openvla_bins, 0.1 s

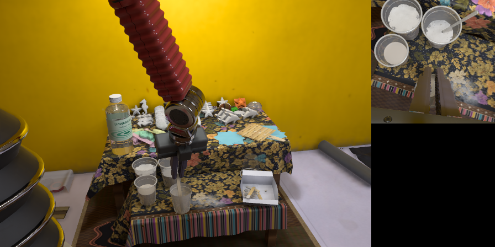R -24 144 916, -8 67 74, 96 -14 24, 8. Camera 803, -4 -90 -43

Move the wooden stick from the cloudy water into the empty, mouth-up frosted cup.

128 128 128 128 128 128 57
